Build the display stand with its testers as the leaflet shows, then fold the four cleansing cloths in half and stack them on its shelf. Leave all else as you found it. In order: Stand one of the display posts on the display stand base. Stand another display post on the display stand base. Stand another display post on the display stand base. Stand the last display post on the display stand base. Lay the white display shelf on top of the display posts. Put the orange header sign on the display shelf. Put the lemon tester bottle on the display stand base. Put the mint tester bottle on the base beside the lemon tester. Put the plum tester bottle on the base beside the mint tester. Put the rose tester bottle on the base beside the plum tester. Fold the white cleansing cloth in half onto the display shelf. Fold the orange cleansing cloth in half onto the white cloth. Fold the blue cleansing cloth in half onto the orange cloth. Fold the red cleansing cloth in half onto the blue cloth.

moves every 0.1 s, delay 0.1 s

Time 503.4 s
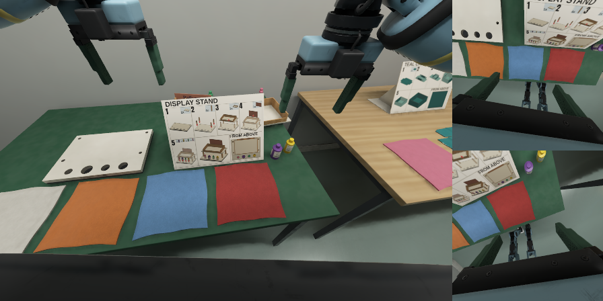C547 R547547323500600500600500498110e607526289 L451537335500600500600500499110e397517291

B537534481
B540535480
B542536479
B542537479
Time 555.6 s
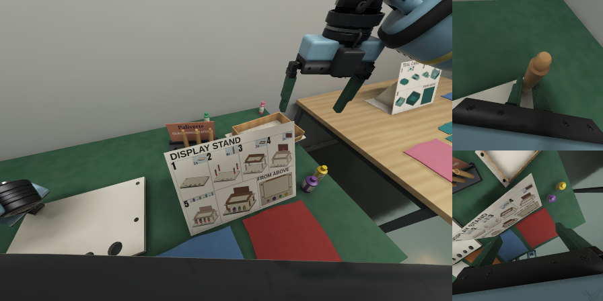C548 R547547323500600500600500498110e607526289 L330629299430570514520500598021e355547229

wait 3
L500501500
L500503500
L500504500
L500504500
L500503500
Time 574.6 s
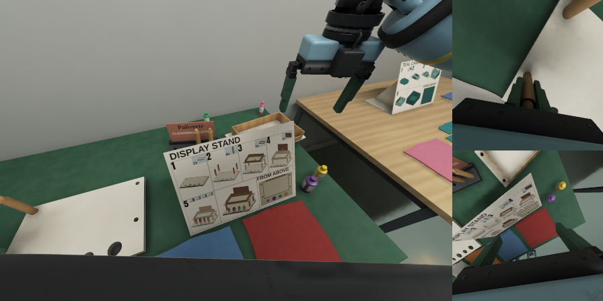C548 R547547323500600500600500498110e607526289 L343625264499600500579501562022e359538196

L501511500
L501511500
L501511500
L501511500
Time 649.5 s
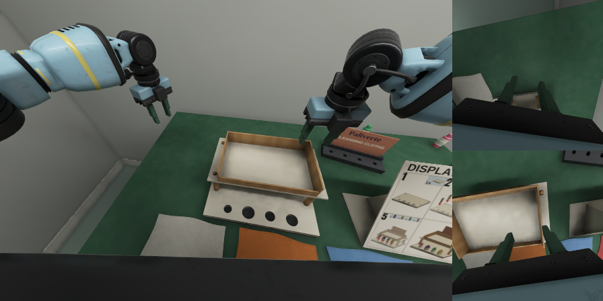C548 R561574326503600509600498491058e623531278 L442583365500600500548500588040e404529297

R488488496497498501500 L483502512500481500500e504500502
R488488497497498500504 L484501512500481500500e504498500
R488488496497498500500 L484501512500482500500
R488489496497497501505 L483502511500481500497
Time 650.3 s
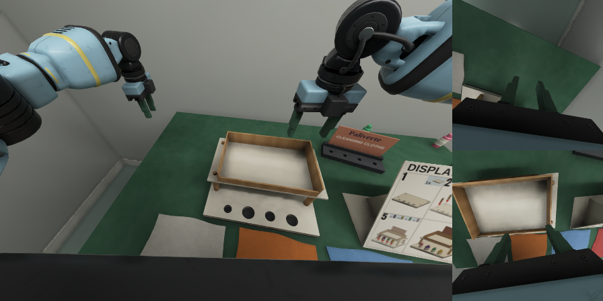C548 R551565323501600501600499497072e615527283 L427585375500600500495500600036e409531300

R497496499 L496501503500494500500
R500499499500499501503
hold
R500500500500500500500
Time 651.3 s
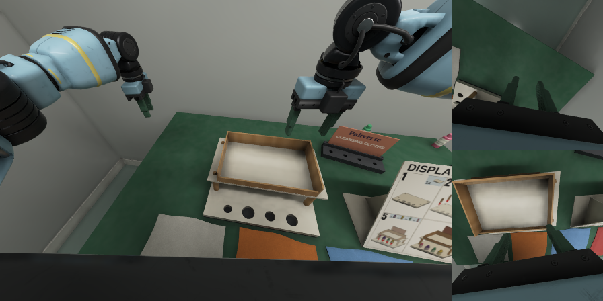C548 R551564323500600500600500498075e615526284 L426585376500600500490500600036e410531300

B499488493
B499483490
B499479489
B499475486
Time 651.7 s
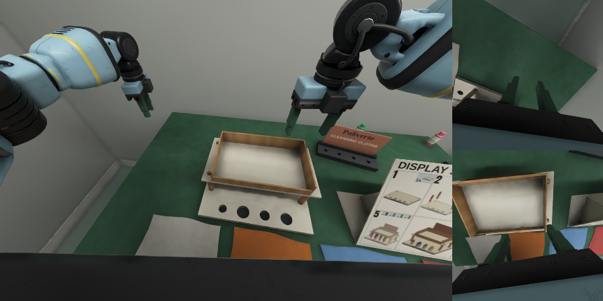C548 R551564323501600500600499498075e617526283 L426585376501600500490500600036e411531301

L500500501 B499472484
B498468482
B498466481
B498464480
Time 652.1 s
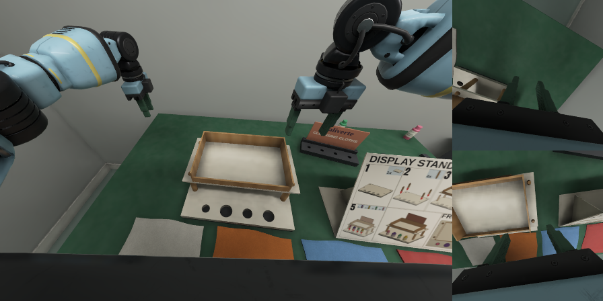C548 R551564323500600500600500498075e618526283 L426585376501600500490500600036e413531301

B498463480
B498462479
B498462479
B498463480
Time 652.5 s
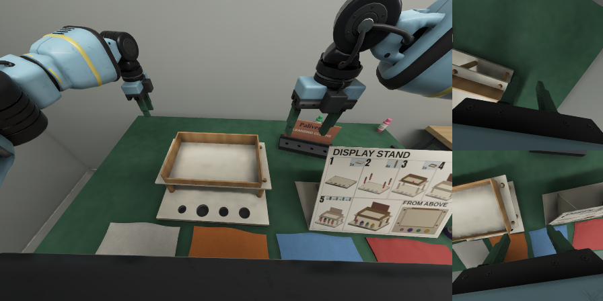C548 R551564323500600500600500498075e618526283 L426585376500600500490500600036e412531301

B498465481
B498467481
B498470483
B498473485
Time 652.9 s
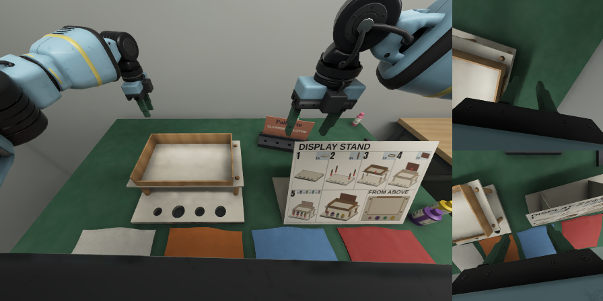C548 R551564323500600500600500498075e617526283 L426585376500600500490500600036e412531301

B499477487
B499481489
B500486492
L499500500500500500500 B500491495
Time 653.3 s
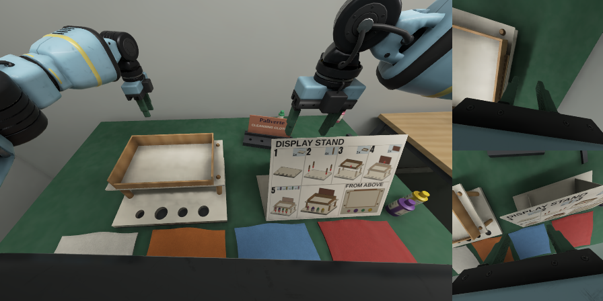C548 R551564323500600500600500498075e615526284 L426585376500600500490500600036e410531300

B500495498
hold
hold
hold
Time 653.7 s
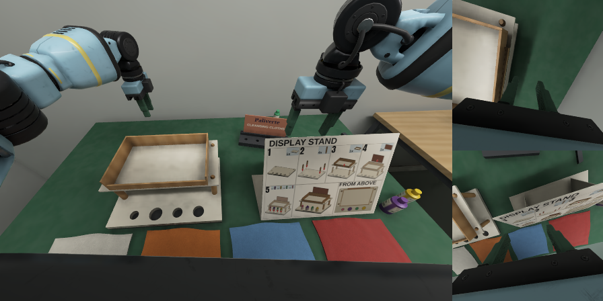C548 R551564323500600500600500498075e615526284 L426585376500600500490500600036e410531300

hold
hold
hold
B501497499
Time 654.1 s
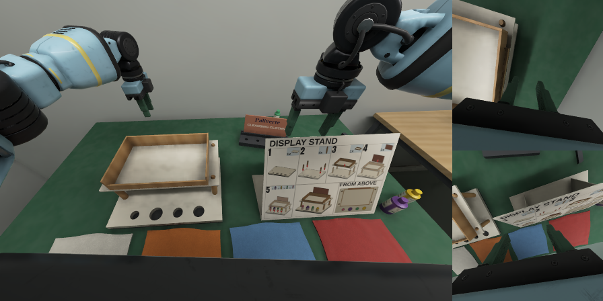C548 R551564323500600500600500498075e615526284 L426585376500600500490500600036e410531300

B502493496
B503489493
B504485491
B506480490
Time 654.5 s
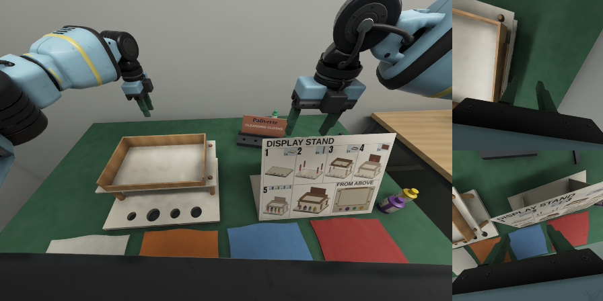C548 R551564323500600500600500498075e616526284 L426585376500600500490500600036e411531301

B507476488
B508473485
B508471483
B509468482
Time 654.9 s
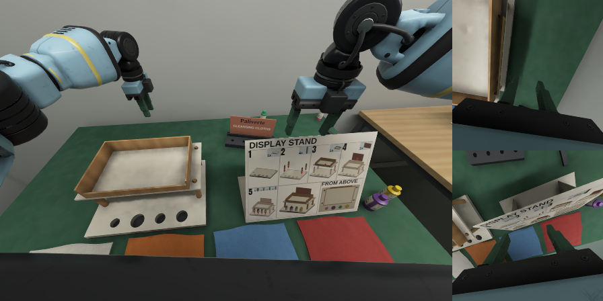C548 R551564323500600500600500498075e617526283 L426585376500600500490500600036e412531301

B509466481
B510463480
B511462479
B511461479
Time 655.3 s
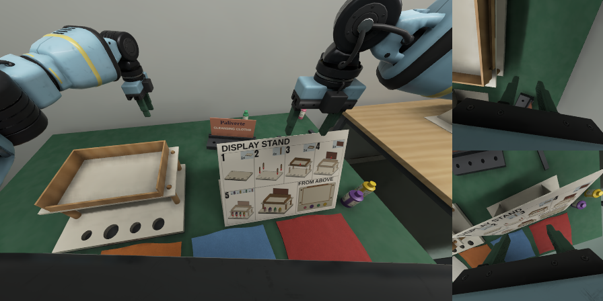C548 R551564323500600500600500498075e618526283 L426585376500600500490500600036e413531302

B510461479
B510462479
B510463479
B510463480
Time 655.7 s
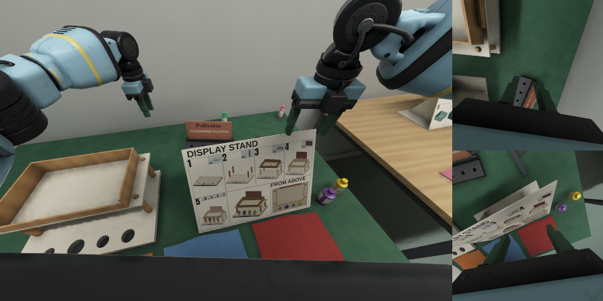C548 R551564323500600500600500498075e617526283 L426585376500600500490500600036e412531302

B510465481
B509468482
B509470483
B508473485
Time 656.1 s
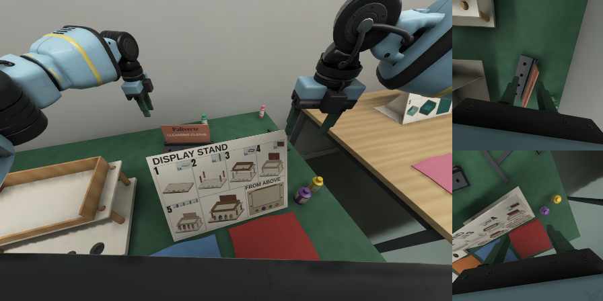C548 R551564323500600500600500498075e617526283 L426585376500600500490500600036e412531301

B507476487
B506479489
B505483491
B503488493
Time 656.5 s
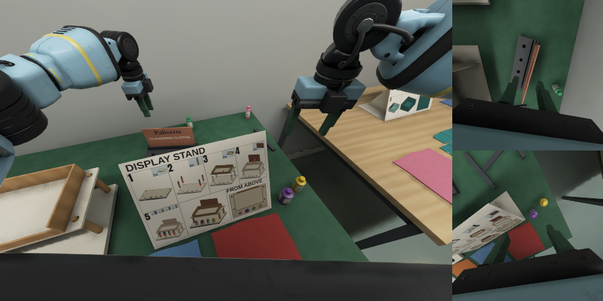C548 R551564323500600500600500498075e616526284 L426585376500600500490500600036e410531301

B502492495
hold
hold
hold
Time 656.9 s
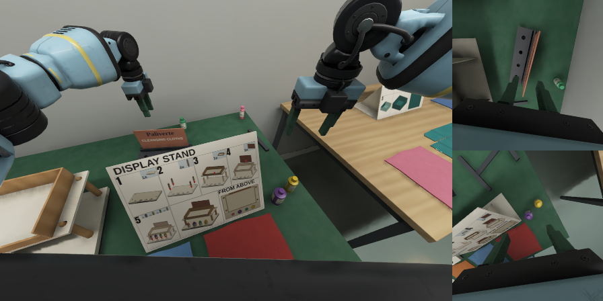C548 R551564323500600500600500498075e615526284 L426585376500600500490500600036e409531300

L500506501
L501514502500500500496
L502523503
L501527504500500500495
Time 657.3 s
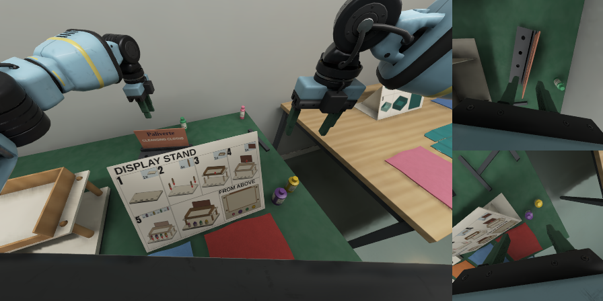C548 R551564323500600500600500498075e615526284 L426589377500600500490500600032e410534301

L501530505
L501531505
L501531503
L500530501
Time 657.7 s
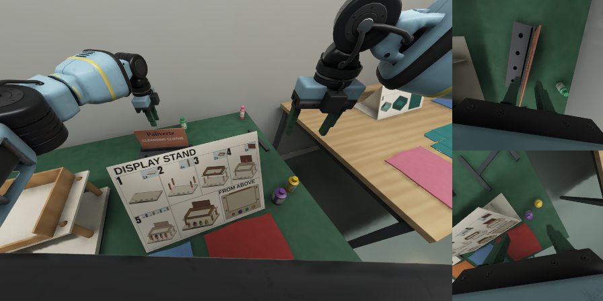C548 R551564323500600500600500498075e615526284 L427602378500600500490500600031e413541302

L500531500
L500530500
L500524501
L500517501
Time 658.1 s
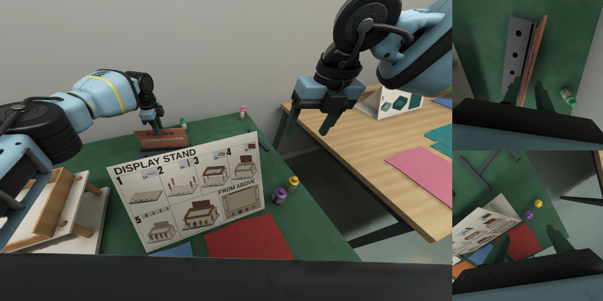C548 R551564323500600500600500498075e615526284 L427615378500600500490500600031e415548303

L500510500
hold
L500500500
hold
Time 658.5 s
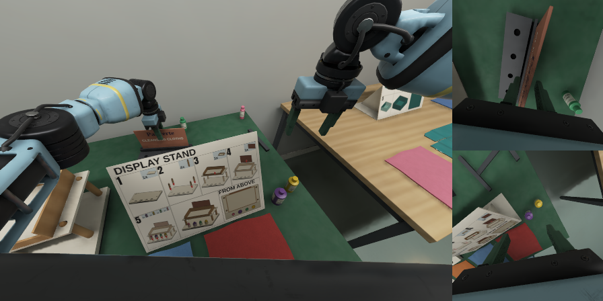C548 R551564323500600500600500498075e615526284 L427618378500600500490500600031e416550303

L500500500500500500470
L500500500
hold
hold
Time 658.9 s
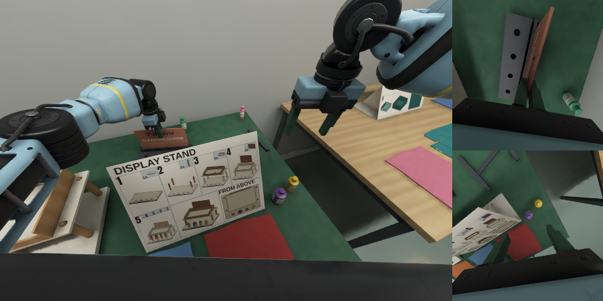C548 R551564323500600500600500498075e615526284 L427618378500600500490500600004e416550303

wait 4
L501499501
hold
hold
L500500501
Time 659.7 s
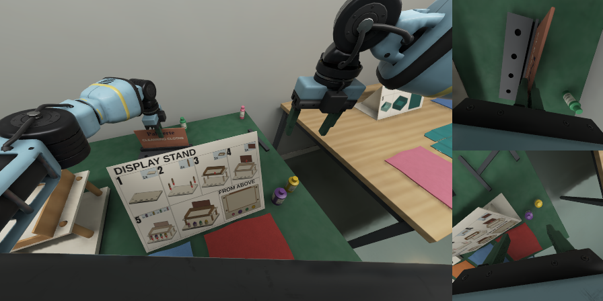C548 R551564323500600500600500498075e615526284 L427618378500600500490500600004e416550303

hold
hold
L500497501
L500494501
L500489500e496490500
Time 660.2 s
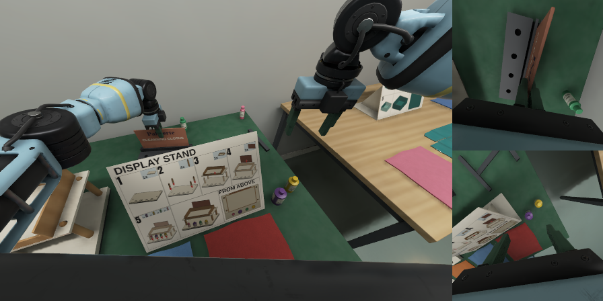C548 R551564323500600500600500498075e615526284 L427617378500600499490501600004e416549303

L500486500
L500485500
L500486500
L500485500
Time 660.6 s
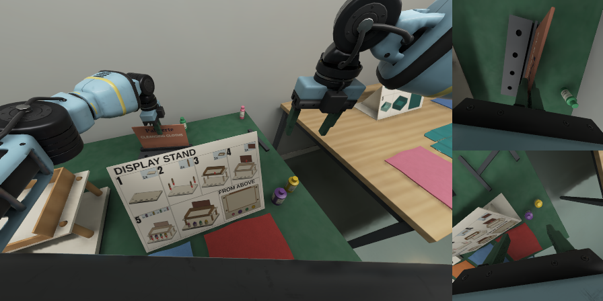C548 R551564323500600500600500498075e615526284 L427612378500600500490500600004e414545303

L499485500
L499488499
L500491499
hold
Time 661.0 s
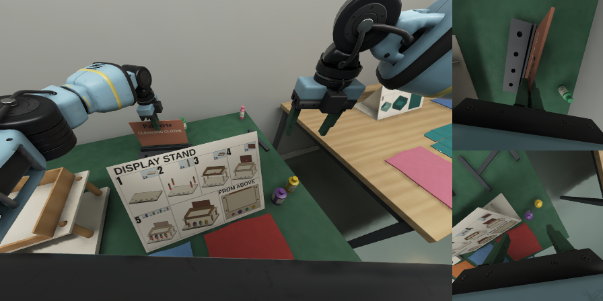C548 R551564323500600500600500498075e615526284 L427606378500600500490500600004e413542302

hold
hold
hold
L499494499
L497488498
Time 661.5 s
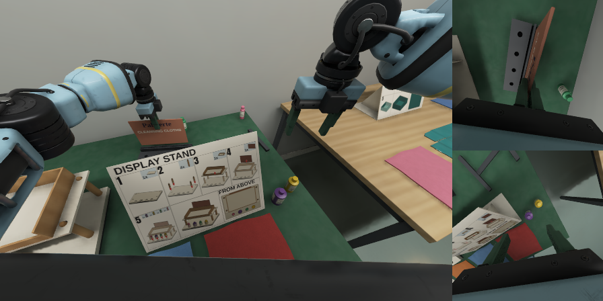C548 R551564323500600500600500498075e615526284 L427605378500600500490500600004e413542302

L495481497
L494476496
L493474495500499500500
L493474495
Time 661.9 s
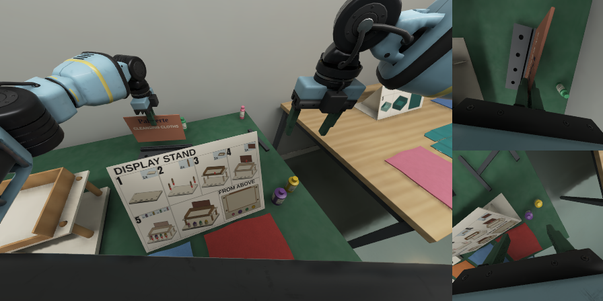C548 R551564323500600500600500498075e615526284 L425597377500600500490500599004e409537301

L492475494e491484495
L492475494e492483495
L489477492499499500500
L485479490
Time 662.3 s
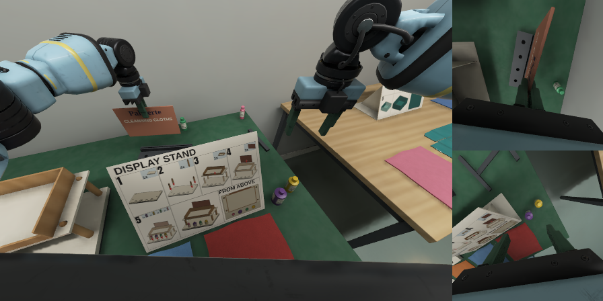C548 R551564323500600500600500498075e615526284 L422586374500600500489500599004e405531298

L479483486500498500500
L473486482500498500500
L469491480500497500500
L468496479
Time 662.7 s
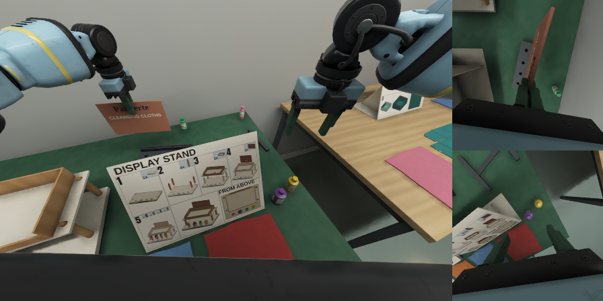C548 R551564323500600500600500498075e615526284 L412579368500600500486500599004e393528291

L468500479500498500500
L468500479499497500500e474499478
L468500479499497500500e476498477
L468499479500498500500
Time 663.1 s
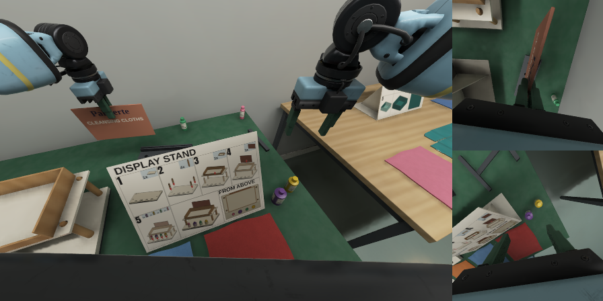C548 R551564323500600500600500498075e615526284 L398579359500600500482500598004e381527282

L468500479500498500500
L468499479500498500500
L468500479500498500500
L468500480500497500500
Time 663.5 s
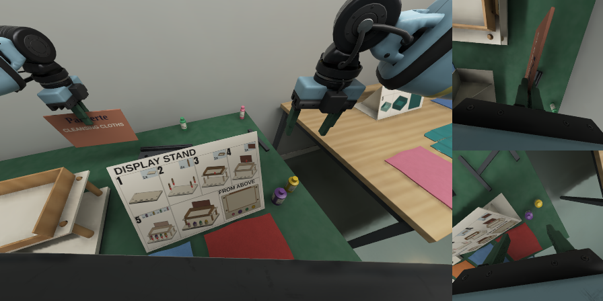C548 R551564323500600500600500498075e615526284 L384578350500600500480500598004e372529272

L468500480499497500500
L468499479499498500500
L468499479500498500500
L468500479500497500500e487502477
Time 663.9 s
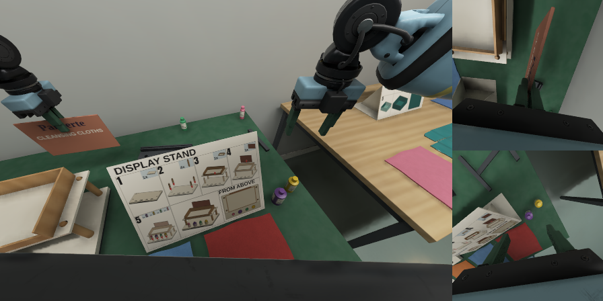C548 R551564323500600500600500498075e615526284 L370578341500600500476500597004e366531263

L468500480500497500500e490502480
L468500480500498500500e490504481
L468499480500498500500
L468501479499497500500
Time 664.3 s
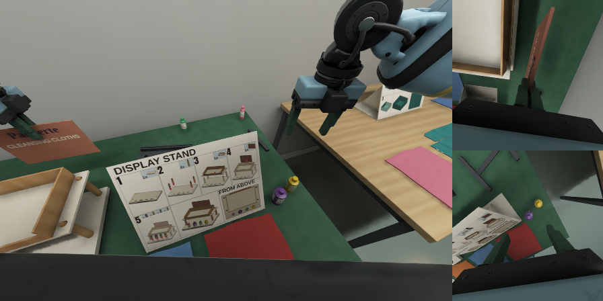C548 R551563323500600500600500498075e615526284 L356578332500600500472500596004e361533254

L468499480500497500500
L468500479
L468500479500498500500
L469499480500497500500
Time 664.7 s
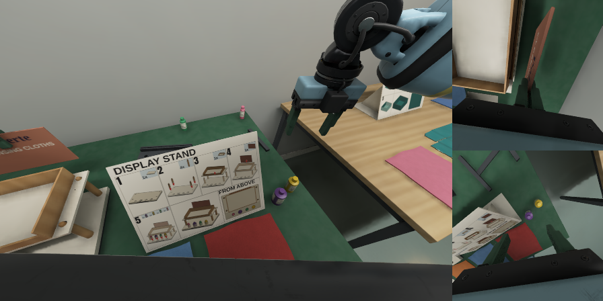C548 R551563323500600500600500498075e615526284 L342578323500600500469500595004e359535248

L474499484
L482500488
L491500494
hold
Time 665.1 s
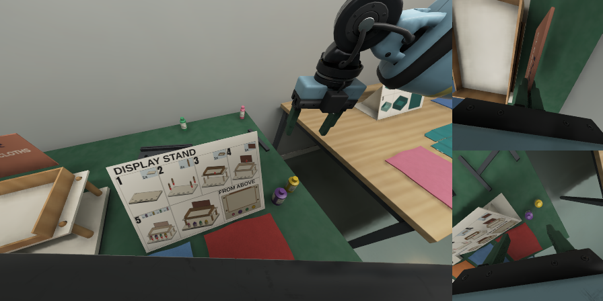C548 R551563323500600500600500498075e615526284 L332578316500600500467500594004e358536245

hold
L500500500500499500500
L500500500
hold
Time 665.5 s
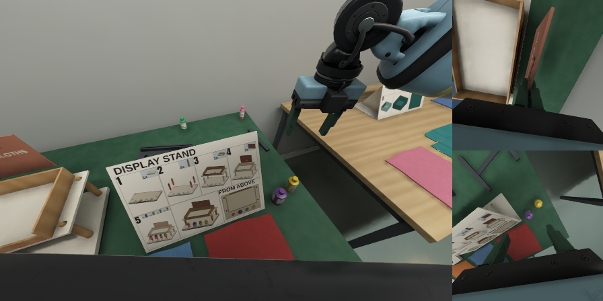C548 R551563323500600500600500498075e615526284 L332578316500600500466500594004e358536245

hold
L502501498
L503502495
L504503491
L505503489
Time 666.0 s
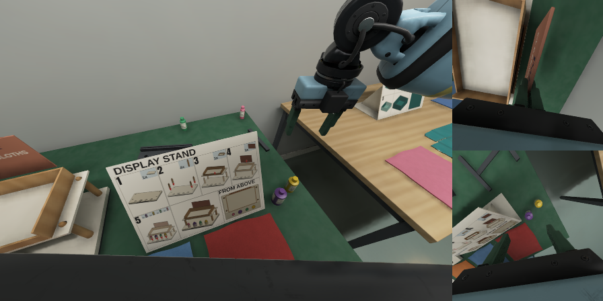C548 R551563323500600500600500498075e615526284 L333578315500600500466500594004e357537242

L505504488500499500500
L505504488
L503503491
L502502494
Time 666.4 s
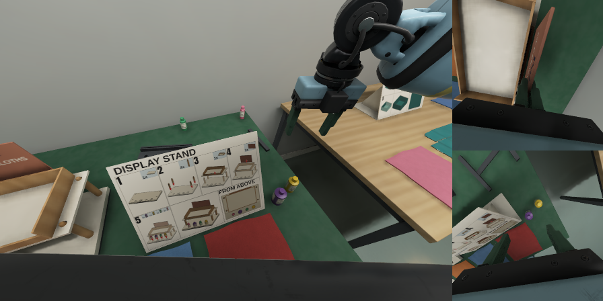C548 R551563323500600500600500498075e615526284 L335580310500600500465500594004e356540236

L502502494
L502501494
L502501495
L502501497
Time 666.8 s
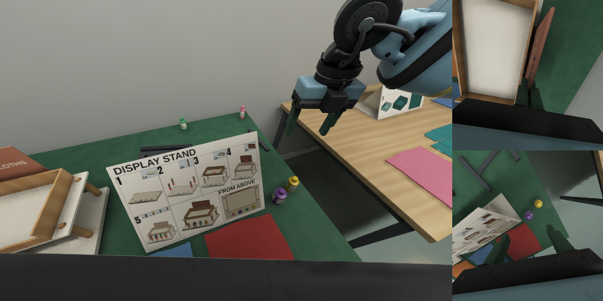C548 R551563323500600500600500498075e615526284 L335581308500600500465500594004e355541234

hold
L500500499
hold
hold
hold
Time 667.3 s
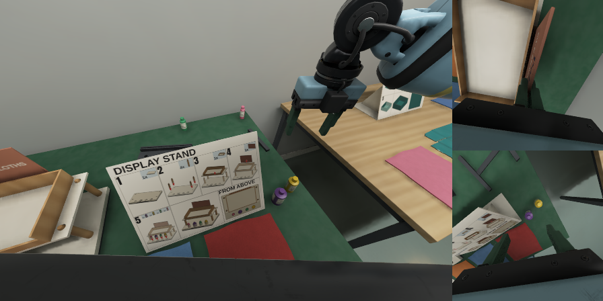C548 R551563323500600500600500498075e615526284 L336581307500600500465500594004e355541233

hold
L500500499
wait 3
L500500501
L499499503
L498498506
L497496508
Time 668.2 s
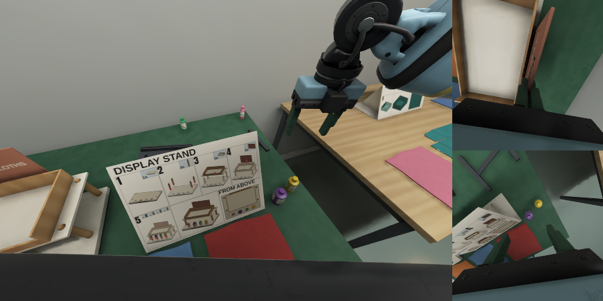C548 R551563323500600500600500498075e615526284 L335581308500600500465500594004e355540235

L498494506
L499492503
L499490501
L500490500
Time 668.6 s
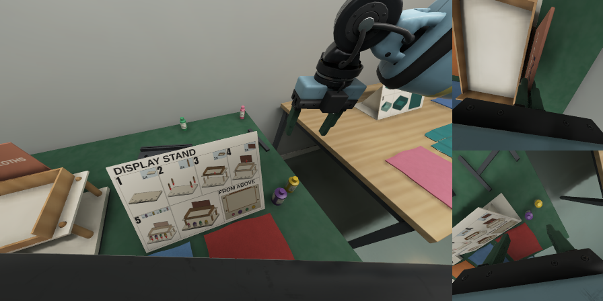C548 R551563323500600500600500498075e615526284 L335578310500600500465500594004e356539237

L500490500
L500490500
L500492500
L500495500
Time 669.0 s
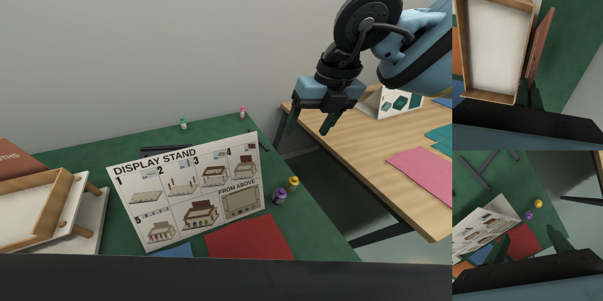C548 R551563323500600500600500498075e615526284 L335574310500600500465500594004e356538238

L500497500
hold
hold
hold
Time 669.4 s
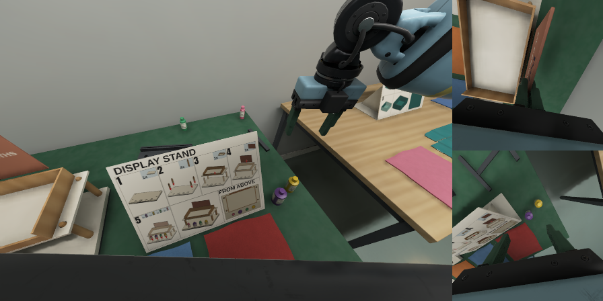C548 R551563323500600500600500498075e615526284 L335573310500600500465500594004e356538238

L500501500
L500502499
L501503498
L501504497
L501504497
